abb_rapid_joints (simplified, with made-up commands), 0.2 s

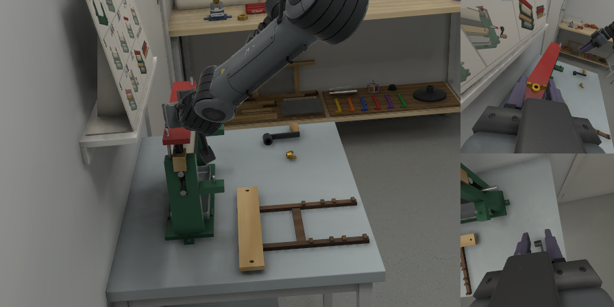R joints -57 18 -3 124 2 -39 17, 193 -281 956, 47 0 -88, 0 -100 0, 32. L joints 6 69 -57 107 -10 26 29, 344 186 1066, 30 -89 -35, -95 -30 -5, 42. Torso joints 674. Base. Camera 195 1562 1648, 3 -89 -45, -100 1 -9
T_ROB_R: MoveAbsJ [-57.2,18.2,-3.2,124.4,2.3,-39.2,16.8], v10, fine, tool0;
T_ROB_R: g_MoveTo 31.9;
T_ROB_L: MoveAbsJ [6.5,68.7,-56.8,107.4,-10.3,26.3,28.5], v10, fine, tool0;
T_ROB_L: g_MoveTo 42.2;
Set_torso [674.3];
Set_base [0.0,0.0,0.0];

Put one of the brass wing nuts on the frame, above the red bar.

T_ROB_L: MoveAbsJ [8.3,65.9,-56.0,103.0,-12.0,29.9,31.4], v150, fine, tool0;
T_ROB_L: g_MoveTo 32.4;
Set_base [0.0,-0.1,0.0];
